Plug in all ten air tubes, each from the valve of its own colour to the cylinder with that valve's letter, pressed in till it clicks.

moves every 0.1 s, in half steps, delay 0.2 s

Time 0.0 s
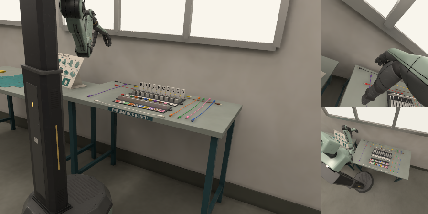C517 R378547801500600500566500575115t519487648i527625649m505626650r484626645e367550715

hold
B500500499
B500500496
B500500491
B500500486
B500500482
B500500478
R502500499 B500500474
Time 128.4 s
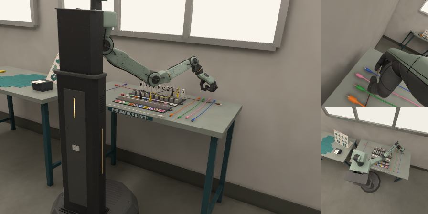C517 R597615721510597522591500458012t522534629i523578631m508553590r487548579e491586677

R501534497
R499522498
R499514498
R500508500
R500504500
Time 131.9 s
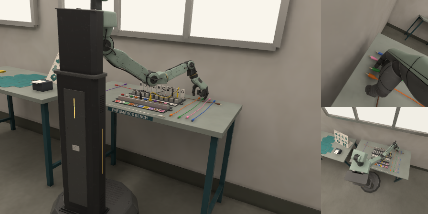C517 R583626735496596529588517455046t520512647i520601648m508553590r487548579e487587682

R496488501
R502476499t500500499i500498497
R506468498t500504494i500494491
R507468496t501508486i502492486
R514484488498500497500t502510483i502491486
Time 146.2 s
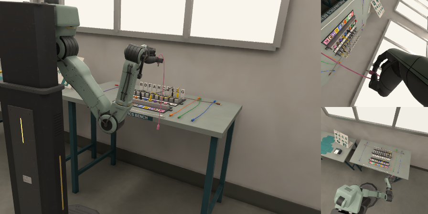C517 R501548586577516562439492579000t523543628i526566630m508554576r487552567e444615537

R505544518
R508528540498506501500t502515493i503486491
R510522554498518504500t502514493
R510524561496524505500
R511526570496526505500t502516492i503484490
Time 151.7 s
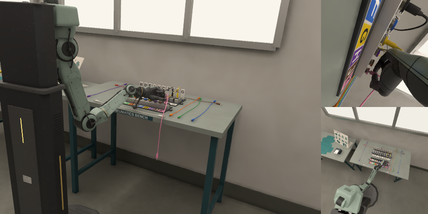C517 R518615659596520482519497598000t521544628i525567632m508554576r487552567e406629578

hold
hold
R502508499
R502502499t506527483i506473480r500500501
Rt504520488i504480486m500499503r500499503
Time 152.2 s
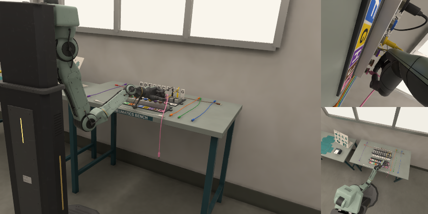C517 R518615659596521482519498598000t521544629i525567632m508554576r487552567e406629578

R502502499t502506495i501495494m500498509r500497508
Rt501496499i499507498m500499508r500499508
Rt501494500i499508499m500500507r500497508
Rt501494501i499508500m500500503r500499506
Rm500500503
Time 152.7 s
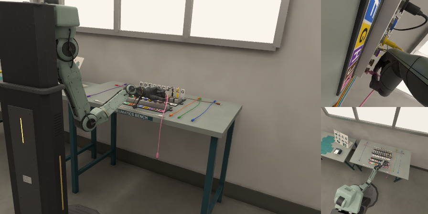C517 R518615658596521481519498598000t522542627i524570630m508552584r487550575e406629578

Rt500499500i500501500m500500503
R500498500503500501500i500499500
R502490499512502507500t500501500m500500502
R505484497521506513500
R505480497526508516500
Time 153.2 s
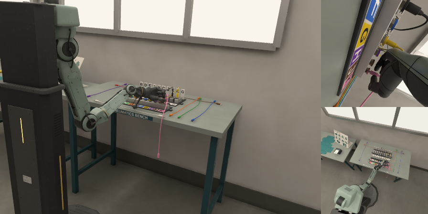C517 R518614658595523482520495598007t522538628i524575630m508552589r487549580e407629578

R505482497526506516500
R503488498516504509500
hold
R500500500500500500500
Ri500499500
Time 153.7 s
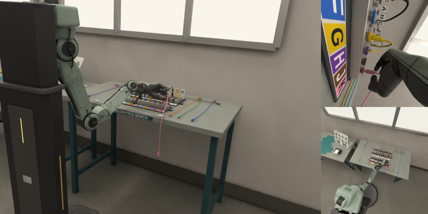C517 R519611658591536482526481595006t522538628i524575630m508552589r487549580e409628579

R500500500t500503500i500496500
Ri500495500
Rt500503500i501495500
Rt500503500i501495500
Rt500503500i501495500
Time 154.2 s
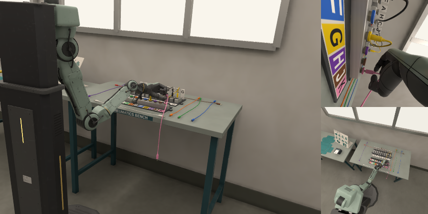C517 R519611658592536482526481595002t522541628i524571630m508552589r487549580e409628579

Rt500503500i500495500
Rt500501499i500498499
Rt502510495i502490494m500500497r500500497
Rt503518490i504483489m500500496r500500496
R500502500t503520489i504482488
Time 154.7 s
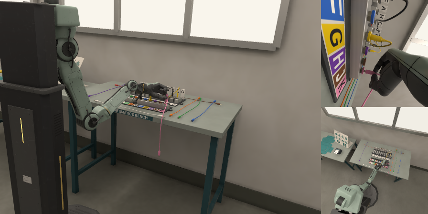C517 R519611658592536482526481595000t522543628i525566631m508552589r487549580e409628579

R500506500t504521488i504481488m500500496r500500497
R500510500t504521488m500500496r500500497
R500514500m500500496r500500497
R499518498m500500496r500500497
R501520497m500500496r500501497
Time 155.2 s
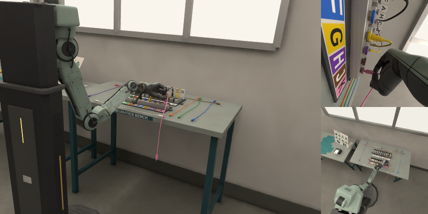C517 R519612658592536483526480595000t521546627i525564629m508552582r487549574e409628579

R502524499
R502528499m500501497r500501497
R501530497
R501534497
R502536496m500501499r500502498
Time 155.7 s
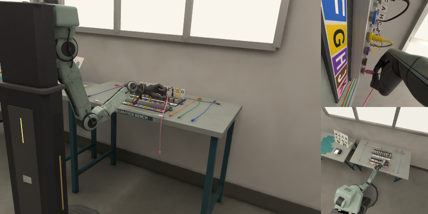C517 R519612658592536483525479594000t520547627i525565629m508553577r487550569e408628579

R502540496
R499536496497500502500
R499536496
R501536497
Ri505478487
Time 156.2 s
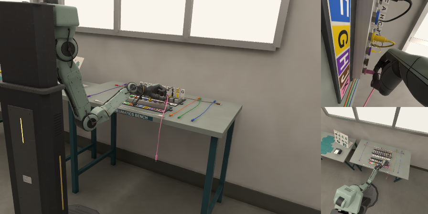C517 R519613657592536483525479594000t519548627i525566630m508554576r487552567e408629578

hold
hold
R501524497
R501508497
R501502497t505515491i504483489m500499502r500499502
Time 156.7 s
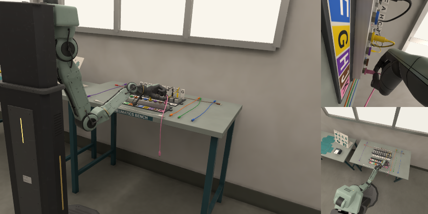C517 R519613657592536483525479594000t519548627i525566630m508554576r487552567e408629578

Rt503503497i501496496m500499506r500498506
Rt502492502i499508500m500497510r500497511
Rt502489502i499511501m500499508
Rt502488502i499511501r500499506
R500500500t501493501m500500503
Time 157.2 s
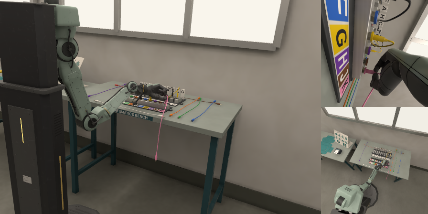C517 R519614657591537483526481595001t522541628i524572630m508552585r487549577e408629578

Rt500499500i499501500m499500504
Rt500500499i500501500r500500501
R494496502t500500499m500501502
R485492503t500499500
R478486503
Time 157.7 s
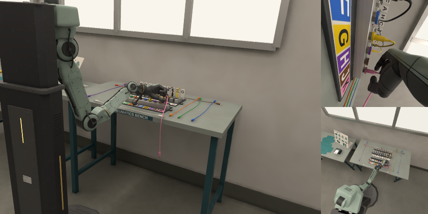C517 R519613657591536483526481595011t523535628i524578630m508552589r487548580e408629578

R473478504
R468470507
R461468510
R457468508
R457468508
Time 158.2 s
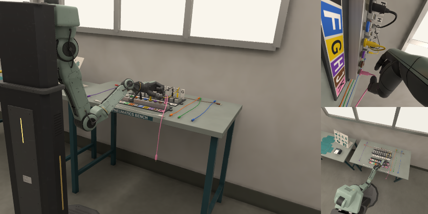C517 R511608658592536483526481595012t523535629i524579630m508553590r487548580e406629579

R470478506
R489492502
hold
R502500499
hold
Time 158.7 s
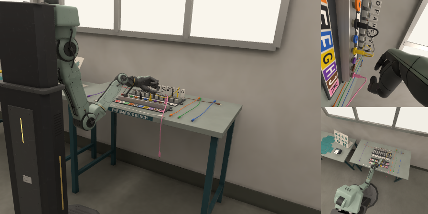C517 R504602660592536483526481595012t523535629i524579630m508553590r487548580e404629580

hold
hold
hold
hold
hold
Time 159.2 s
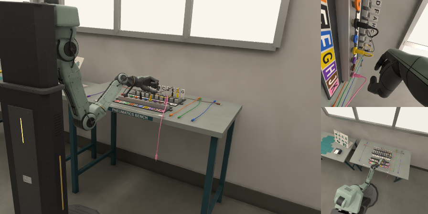C517 R504602660592536483526481595012t523535629i524579630m508553590r487548580e404629580

hold
hold
hold
hold
hold
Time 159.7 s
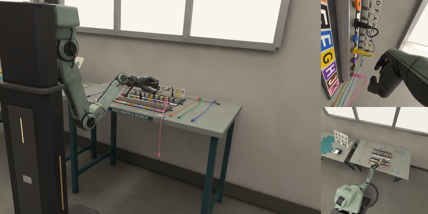C517 R504602660592536483526481595012t523535629i524579630m508553590r487548580e404629580

hold
hold
hold
hold
hold
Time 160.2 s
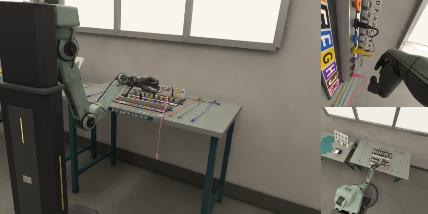C517 R504602660592536483526481595012t523535629i524579630m508553590r487548580e404629580

hold
hold
hold
hold
hold
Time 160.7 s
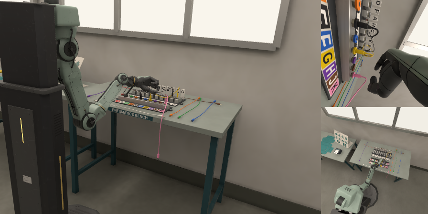C517 R504602660592536483526481595012t523535629i524579630m508553590r487548580e404629580

hold
hold
hold
hold
hold
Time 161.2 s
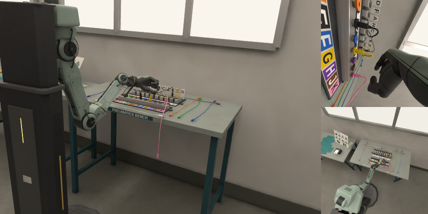C517 R504602660592536483526481595012t523535629i524579630m508553590r487548580e404629580

hold
hold
hold
hold
hold
